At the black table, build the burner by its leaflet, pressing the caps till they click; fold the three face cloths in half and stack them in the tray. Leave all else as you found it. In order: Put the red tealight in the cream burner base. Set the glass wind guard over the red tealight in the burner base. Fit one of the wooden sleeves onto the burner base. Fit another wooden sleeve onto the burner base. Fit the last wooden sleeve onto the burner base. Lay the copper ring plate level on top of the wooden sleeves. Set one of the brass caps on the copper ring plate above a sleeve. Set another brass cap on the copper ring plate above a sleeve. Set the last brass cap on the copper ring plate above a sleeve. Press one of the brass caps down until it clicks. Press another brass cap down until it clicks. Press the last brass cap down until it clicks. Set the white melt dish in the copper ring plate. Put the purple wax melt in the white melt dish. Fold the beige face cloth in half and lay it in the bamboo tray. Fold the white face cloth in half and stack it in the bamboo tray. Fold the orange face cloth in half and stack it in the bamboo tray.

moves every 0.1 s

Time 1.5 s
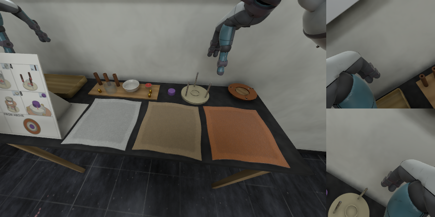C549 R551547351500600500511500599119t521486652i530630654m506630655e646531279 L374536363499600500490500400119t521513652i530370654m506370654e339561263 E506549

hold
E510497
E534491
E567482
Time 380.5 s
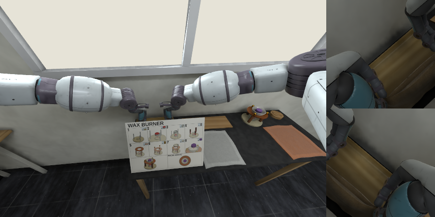C542 R511645374503594467473533591002t523549652i530571654m506570653e613536327 L465645368503594467489467406000t522449652i529428654m506431653e372535305 E495542

R499505511501500500500 L499504511501500500500
R499505511e494500503 L499505511501500500500
R499505511501500500500 L499505511501500500500
R499504511 L499505510
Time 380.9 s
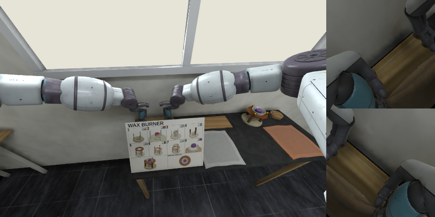C542 R510647378503595468473532591002t523549652i530571654m506571653e611537329 L465647372503595468489468406000t522449652i529428654m506431653e374537307 E495542

R499505509501500500500 L499505509501500500500
R500503508 L500503508
R500501506 L499501506
R500501503 L499502504501500500500
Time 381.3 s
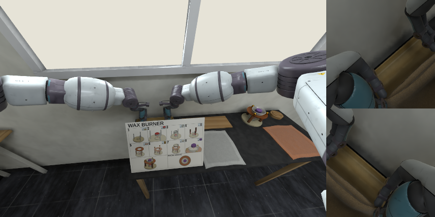C542 R510649382503595469473531591002t523549652i530571654m506571653e609538330 L464649376503595469489469406000t522449652i529428654m506431653e375538308 E495542

R499501502 L500501502
hold
R500500500
hold
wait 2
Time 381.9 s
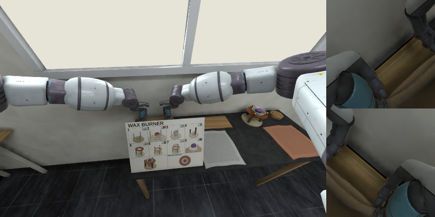C542 R510649383503595469473531591002t523549652i530571654m506571653e609539330 L464649377503595469489470405000t522449652i529428654m506431653e375539308 E495542

R500501501 L500501501
R500502503501500500500 L499502503
R499503504 L499502504
R499503505 L500502505501499501500
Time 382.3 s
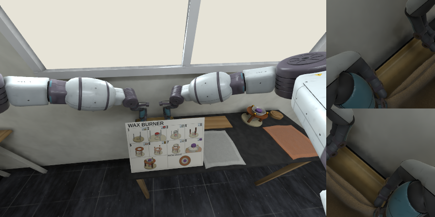C542 R510650384503595470473530592002t523549652i530571654m506571653e609539330 L464650378503595469489470405000t522449652i529428654m506431653e375539309 E495542

R500502505501500500500 L500503505
R500503504 L500503504501500500500
R500503504501499500500 L499503504
R499503505 L499503504501500500500
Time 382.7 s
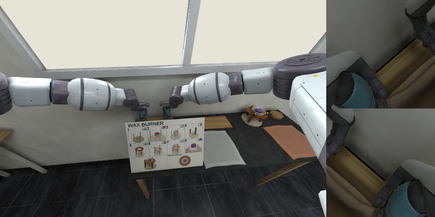C542 R510651386503596471472528592002t523549652i530571654m506571653e608540331 L464651380503596471490471405000t522449652i529428654m506431653e376540309 E495542

R500502505501500500500 L499503505
R500503505 L499502505501500501500e503498503
R500503505501500501500e498499501 L500502505e503498503
R500503505501500501500 L500503505501500500500e502501502
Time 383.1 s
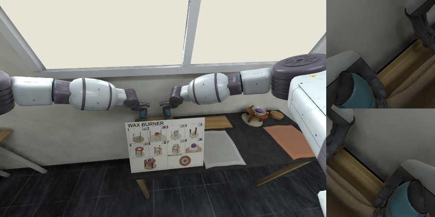C542 R510652388503596472472528592002t523549652i530571654m506571653e607541331 L464652382502596472490472404000t522449652i529428654m506431653e377540310 E495542

R500501505502500500500 L499502505
R499503503 L499503504501500500500
R499503504501500500500 L500503504
R500503505 L500503504501500500500
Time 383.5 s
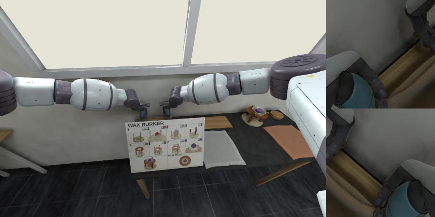C542 R510653390503597474473526593002t523549652i530571654m506571653e606541331 L464653384502596473490474404000t522449652i529428654m506431653e378541311 E495542

R500504505501500500500 L500504504501500500500
R500503505 L499503505
R499503504501500500500 L499503504501500500500
R499504504 L499504504502500500500
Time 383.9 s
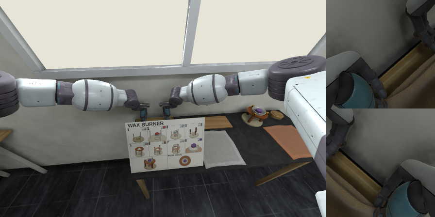C542 R509655392503597475473525593002t523549652i530571654m506571653e605542332 L463655386502597475490475404000t522449652i529428654m506431653e379542311 E495542

R499504504501500501500i499484494 L500504504
R500504504502500501500 L500504504501500501500
R501504504 L500504503
R500505504i500484494 L500505503501500500500
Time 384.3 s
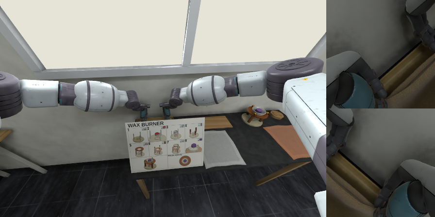C542 R509657394502597477472523593001t522549652i529571654m506571653e605544332 L463657387502597476490476403000t522449652i529428654m506431653e379543312 E495542

R499504504501500500500 L499504504
R499504503 L499504504502500500500i500516494
R500504503502500500500 L499503504
R500504504 L500504503501500500500
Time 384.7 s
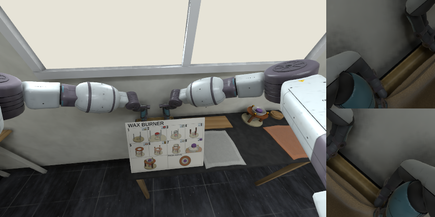C542 R509658395502598478472521594001t522549652i529571654m506571653e604545332 L463658389502598478490478403000t522449652i530428654m506430653e380545312 E495542

R500503504 L500503504501500500500
R500503503 L500503503
R500502501501500500500
L499501500
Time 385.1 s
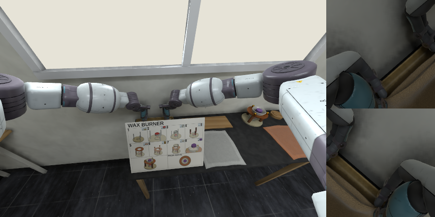C542 R509659396502598480472520594001t522549652i529571654m506571653e604546332 L463659390502598479490479403000t522449652i530428654m506430653e380546312 E495542

hold
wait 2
Rt501516494i500487496m500497499 Lt502484494i500513495m501503498
Rt500502498i500497498m500503500 Lt500498498i500503498m500497499
Rt499490501i500507500m500508501 Lt499512501i500494500m500491501
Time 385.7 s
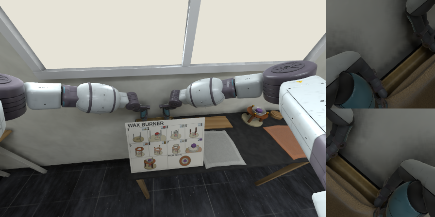C542 R509659396502598480472520594003t522548652i530571654m506571653e604546332 L463659390502598479490479403001t522450652i530428654m506429653e380546312 E495542

Rt499487501i500509500m500509501 Lt499515501i499492500m500490501
Rt499486502i500509501m500507501 Lt500515502i500491501
Rt500494501i500504501 Lt500507501i500496501
Ri500501500m500501500 Lt500502500
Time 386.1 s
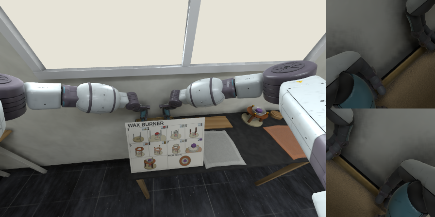C542 R509659396502598480472520594026t521535653i530581655m506581654e604546332 L463659390502598479490479403026t521465653i530419655m506420654e380546312 E495542

Lt500499500i500501500
hold
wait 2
R500494498e501493499 L501494498501500500500e499493499
R501487495e504489498 L501487495
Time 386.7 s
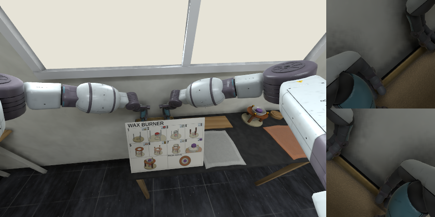C542 R509659396502598480472520594025t521535653i530580655m506581654e604545332 L463659390502598479490479403025t521464653i530420655m506419654e380545312 E495542

R501477492501500500500e508485496 L501477491502500500500
R501473488501500500500e511485494 L501474488502500500500
R500470488502500500500e512483493 L502470488503500500500
R501470489503500500500t500499500i500502500m500501500e512483493 L502469489503500500500t500502500i500499500m500499500
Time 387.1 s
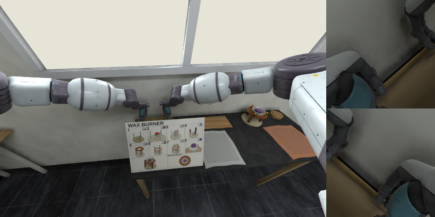C542 R509648393501598482473517595025t521535653i530580655m506581654e608539330 L463648387502599483490484402025t521464653i530420655m506419654e376539309 E495542

R501473488503500500500t500497500i500503500m500502500e512485493 L502472488503500501500t500503500i500497500m500497500
R501471489504500500500t500499500i500501500m500501500e513485492 L502471489504500501500t500501500i500499500m500499500
R500469489504501500500t500496500i500503500m500504500e512485492 L502470489504500500500t500504500i500496500m500496500
R500470488504501500500t500499500i500501500m500502500e509485493 L502471488503500500500t500501500i500499500m500499500
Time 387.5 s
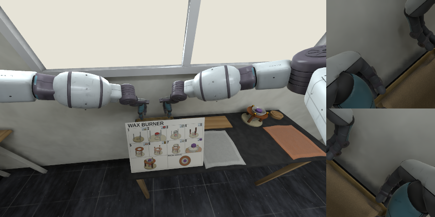C542 R510637388501599488473512595029t521533653i530583655m506582654e614532327 L464637382501599489490489401029t521466653i530418655m506417654e371532304 E495542

R500470489503500500500t500496500i500504500m500504500 L501471488503499501500t500504500i500496500m500496500
R500470490503500500500t500499500i500501500m500501500 L502470489504499501500t500501500i500499500m500499500
R501475490503500500500t500496500i500504500m500504500 L502475490503500500500t500504500i500496500m500496500
R501480491503500500500t500499500i500501500m500501500 L501479492502500500500t500501500i500499500m500499500e495488493
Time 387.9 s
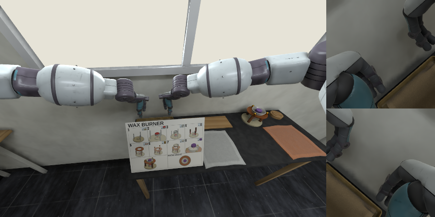C542 R510623383501600494473506596036t521530653i530586655m506586654e618527323 L465623377501600495491495401036t521470653i530414655m506414654e367527300 E495542

R500485494t500496500i500504500m500504500 L501485494502500500500t500504500i500496500m500497500
R499489497501500500500t500494500i500506500m500506500 L501489497t500506500i500494500m500494500
R500495499 L500496498
Re501496499
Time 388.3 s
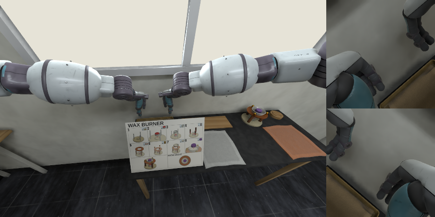C542 R510618382501600496474504596047t521525653i530592655m506593654e620525322 L465618375501600497491497400048t521475653i530408655m506408654e366525299 E495542

hold
hold
R499504500498500500500 L500504501498500500500
R499510501496500500500 L500509501496500500500
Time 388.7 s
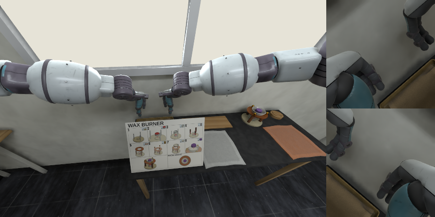C542 R510618382501600495474505596049t521523653i530593655m506593654e620524322 L465619375501600496491496400050t521477653i530407655m506407654e366525299 E495542

R499516502494500500500 L500516502494500500500
R499520502493500499500 L501519503493500500500
R499521502492500499500e490505507 L501521503492500499500e509505509
R499521502492500500500e489505507 L500521502492500499500
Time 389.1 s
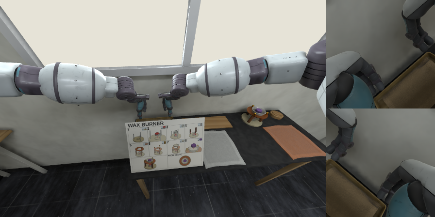C542 R509626381502599485474515595049t521523653i530593655m506593654e616527325 L465626375501599485491485401050t521477653i530407655m506407654e369527302 E495542

R499520502492501500500 L500520502492500499500
R499522501492500499500 L501521501491500499500
R499521502492500499500 L501521502492499499500
R499521502492500499500 L500521503492499500500
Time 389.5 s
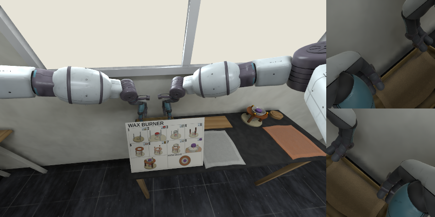C542 R509634382502597474474526593049t521523653i530593655m506593654e612531328 L466634376502597474491474404050t521477653i530407655m506407654e373531306 E495542

R499521502492500499500 L500521503492500500500
R499521502493500500500e490510507 L500521502493500499500e509509508
R499522501494500500500 L500521501494500499500
R500521501495500499500 L501520501496500500500
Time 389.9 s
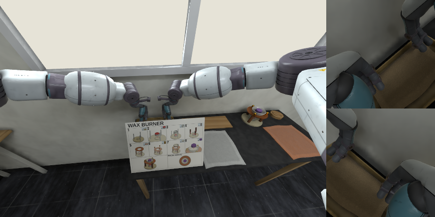C542 R508644382503592462474537589049t521523653i530593655m506593654e607536331 L466644376503592462491462408050t521477653i530407655m506407654e377536310 E495542

R500520501497500500500 L500520502497500500500
R500521500498500500500 L500521501497500500500
R500521500498500500500e493510503 L500521501498500500500
R499520501498500500500 L500521501499500500500
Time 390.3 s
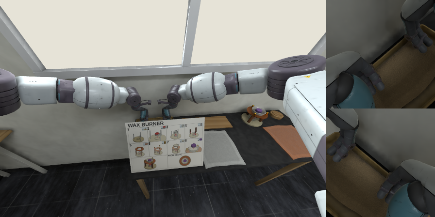C542 R509654382504591458474542587049t521523653i530593655m506593654e604542332 L466653376503591458491458410050t521477653i530407655m506407654e380542312 E495542

R499518501 L500518500499500499500
R500517499 L499516500e504508503
R500511500500501500500 L500511501500500500500
R500506501 L500506500
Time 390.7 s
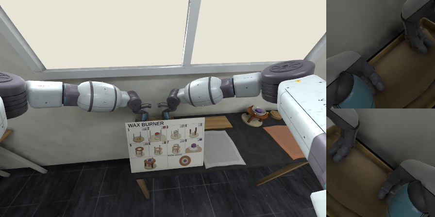C542 R508660382503590457475543587049t521523653i530593655m506593654e603546333 L466660377504590457491457410050t521477653i530407655m506407654e382545313 E495542

R501504500 L500505499
hold
L500500500
hold
hold
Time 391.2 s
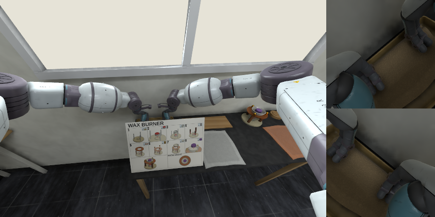C542 R509661382503590457475543587049t521523653i530593655m506593654e602547333 L466661377504590457491457410050t521477653i530407655m506407654e382546313 E495542

hold
hold
R499501500 L500501500
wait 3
L500500500
R500501500 L500501500
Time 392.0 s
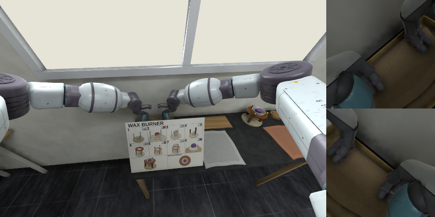C542 R508662382503590457475543587049t521523653i530593655m506593654e602547333 L466661377504590457491457410050t521477653i530407655m506407654e382546313 E495542

R500501501 L500501501
R500501503 L500501503
R500500504 L500500503
R500501504 L500501503
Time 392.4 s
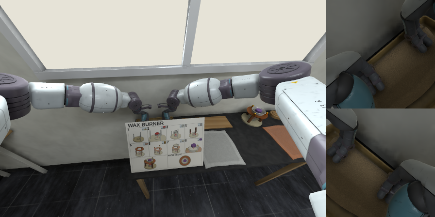C542 R508662383503590457475543587049t521523653i530593655m506593654e602547333 L466662377504590457491457410050t521477653i530407655m506407654e382547314 E495542

R499501504 L500501503
R499501503 L500501503
R500500503 L500500503
R500500504 L499500503
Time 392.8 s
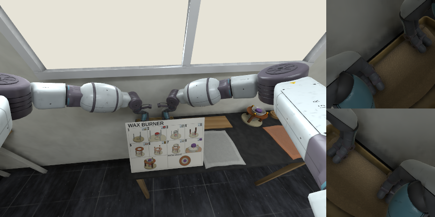C542 R508662385503590457475543587049t521523653i530593655m506593654e601548334 L466662379504590457491457410050t521477653i530407655m506407654e383547314 E495542

R500501504 L499501503
R500501503 L500501503
hold
R500500501
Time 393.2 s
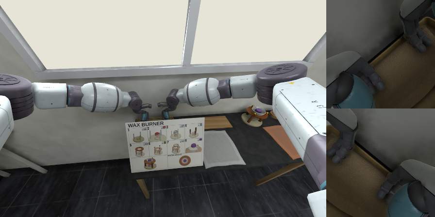C542 R508662386503590457475543587049t521523653i530593655m506593654e600548334 L466662380504590457491457410050t521477653i530407655m506407654e383547314 E495542

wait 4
R500501500
L500501500
hold
R500501501 L500501501
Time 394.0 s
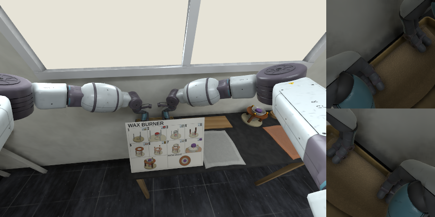C542 R508663386503590457475543587049t521523653i530593655m506593654e600548334 L465663380504590457491457410050t521477653i530407655m506407654e383548314 E495542

R500501502 L500500502
R500501503 L500501503499500500500
R500500503 L500501504
R499501503m500501501 L499501504
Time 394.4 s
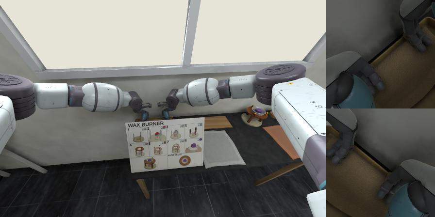C542 R508663387503590457475543587049t521523653i530593655m506593654e600549334 L466663381504590456491457410050t521477653i530407655m506407654e384548315 E495542

R499500502 L499500503
R500500502 L500500503
R500501503 L500500503
R500501503 L500501503
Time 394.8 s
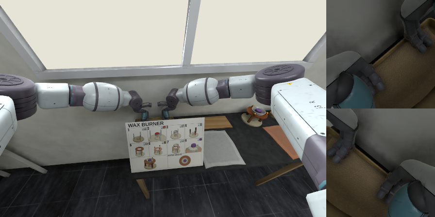C542 R508663388503590457475543587049t521523653i530593655m506592655e599549335 L465663382504590456491457410049t521477653i530407655m506407654e385548315 E495542

R500501503 L500501503
Rm499503500 Lm500499501
Rm499504500
Lm500498501
hold
R500499502m500504500 L500500501500500500500m500498500
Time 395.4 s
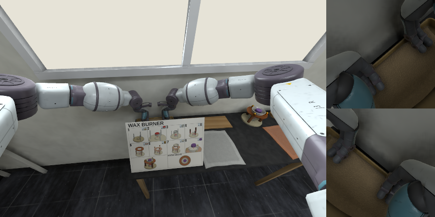C542 R508663389503590457475542587049t521523653i530593655m505592654e599549335 L465663383504590456491457410050t521477653i530407655m506407655e385549315 E495542

R500495502m500505500 L500495501
R500488501500500500500 L500488500501500500500
R501480499501499500500m500502500 L500480499502500500500
R501474498502499500500m500498500 L500474497503500500500m500501500
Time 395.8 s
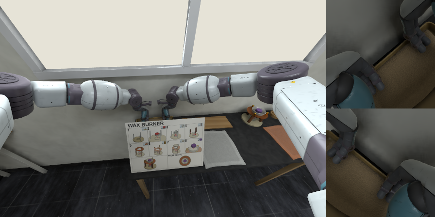C542 R508659389503590457475542587051t521523653i530593655m505596654e601547334 L465659383503590457491458410051t521477653i530407655m506406655e383546314 E495542

R501471497504500500500m500497500e509480496 L500471496505500500500e490481493
R501472495506500500500e511479495 L501472495506500500500e490480493
R501472494507500501500e514480493 L500472494507500500500e488481491
R502474494508500501500 L500473493508500501500e487483490
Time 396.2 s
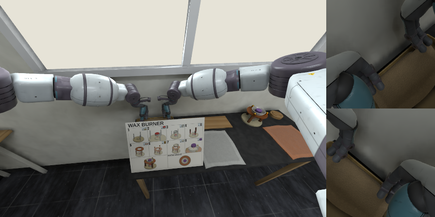C542 R508646387503594465474534590050t521523653i530593655m505594654e606538332 L465646381503594466491467406050t521477653i530407655m506407655e378538311 E495542

R501472494508500501500 L500472494508501501500e487483489
R501473493508500500500 L500473493508500501500e488485489
R501472493509500500500 L500473493509500501500e488486489
R502473493509500501500 L500472493509500501500e488486488
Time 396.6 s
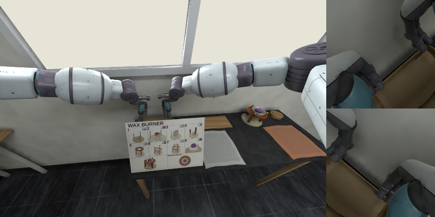C542 R509633385502598479474521594050t521523653i530593655m505594654e612531328 L465634379502598480491480402050t521477653i530407655m506407655e373531305 E495542

R502474493508500501500 L500473492508500501500e489488489
R501472494508500501500 L500472493508500500500e490488489
R501477493507500500500 L500478493507500501500
R501480495506500500500 L499481495506500501500
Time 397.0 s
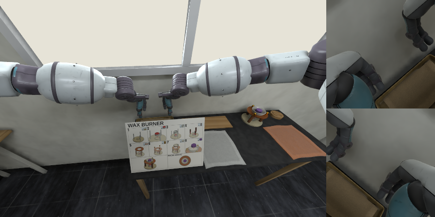C542 R509622382501600491474509596050t521523653i530593655m505594654e618526324 L465622376501600492492492401050t521477653i530407655m506407655e368526301 E495542

R500485497504499500500 L500486497504500500500
R500492498503499500500 L500491498503500500500
R500497499
R500499500
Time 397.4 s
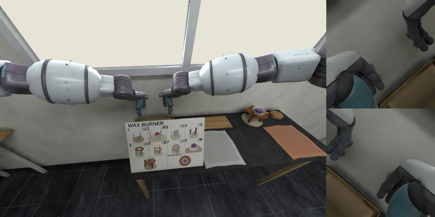C542 R509618382501600496473504596050t521523653i530593655m505594654e620525322 L465618375501600497492497400050t521477653i530407655m506407655e366525299 E495542

L500500501
hold
Rt500502500i500498500m500498500 Lt500498500i500502500m500502500
R500501500499498501500t500505500i500495500m500495500 L500501500499502500500t500494500i500506500m500506500
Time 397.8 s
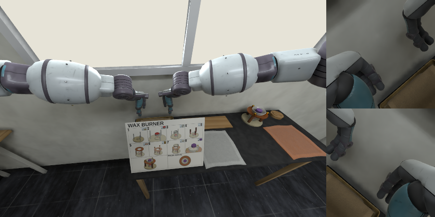C542 R509617382501600496473504596050t521523653i530593655m505594654e620525322 L465618375501600497492497400050t521477653i530407655m506407655e366525299 E495542

R500502499499496501500t500509500i500492500m500492500 L500502499499505500500t500491500i500509500m500509500
R501504499498494501500t500511500i500490500m500490500e504498497 L501503499498507499500t500489500i500510500m500511500
R501505499497492501500t500511500i500489500m500489500 L501504498497508498500t500489500i500511500m500511500
R500504499497491501500t500511500i500489500m500489500 L501504499497509498500t500489500i500511500m500511500
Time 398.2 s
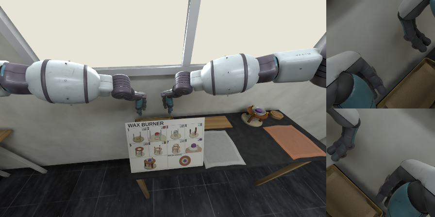C542 R509619381500600493465507593026t521535654i530581655m506582655e621525321 L466619375501600494482494402025t521465654i530419655m506419655e365525298 E495542

R500505498496491501500t500501500i500499500m500499500 L501506499497510499500t500494500i500506500m500506500e499498499
R500504498497490501500t501506498i500495499m500497499 L501505499497509499500t500496500i500505500m500505500
R500504498497490501500t500501500i500498500m500498500 L501504498496509498500t500498499i500503499m500502499
R500505498497491502500t500504500i500495500m500495500 L501504499496510498500t501493498i500506498m500504498
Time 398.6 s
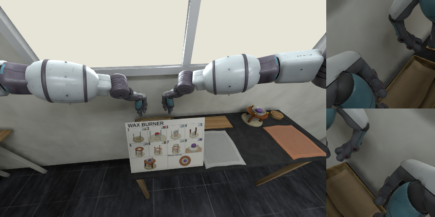C542 R509621380500599488452510587014t522541653i530575654m506576654e622525321 L466621374502599488468490406011t521458653i530427655m506427655e365525297 E495542

R500505498496491502500m500496500 L501504499497510498500t500499500i500501500m500501500
R500505498496491501500t501507498i500495498m500497499 L501504498497509498500i500499501
R500505499497491501500t500501500i500499500m500499500e500500500 L501504499497509499500
R500505499497491501500t500503499i500498500m500499500 L501505499497509499500
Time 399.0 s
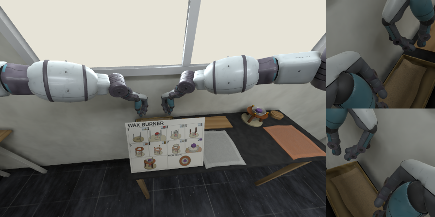C542 R509623379500599483440514579005t522546652i530571654m506572654e622527321 L467623373502599484455487412009t521457653i530428655m506428655e365526298 E495542

R500506498496491501500t500508498i500495499m500497499 L502507498496509498500
R500509497496491502500t500499500i500501500m500500501 L501510498496509498500
R500511499496491502500i500503501m500501501 L501510499497509498500
R500513499496491502500t499494502 L501512499496509497500
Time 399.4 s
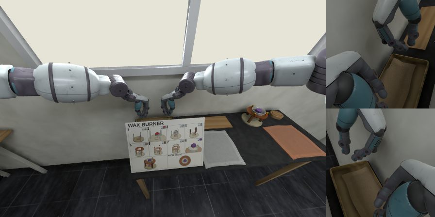C542 R509627378501598478429516569005t522546652i530571654m505572655e622530321 L467626372502598479443484420009t521457653i530428655m506428655e365529299 E495542

R499514499496491502500t500497501 L501515498496509497500e502513504
R499517498496491502500 L501517497496508497500e503514505
R499519498495492502500 L501519497496508497500e503518505
R499521499495492502500 L501521497495509497500
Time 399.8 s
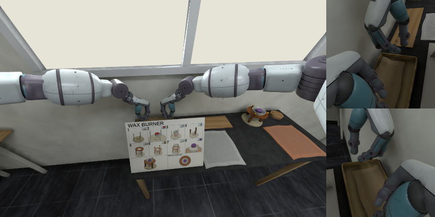C542 R509634377501596472420518558008t521544653i530572655m506572655e621538323 L468633370503596472432482429009t521457653i530428655m506428655e366536300 E495542

R499522499495492502500e494521504 L500522498495508497500
R500523498495492503500e493521504 L501524498495508497500
R500523499495492503500 L501524497496508497500
R499522499496493502500 L502522497496507497500
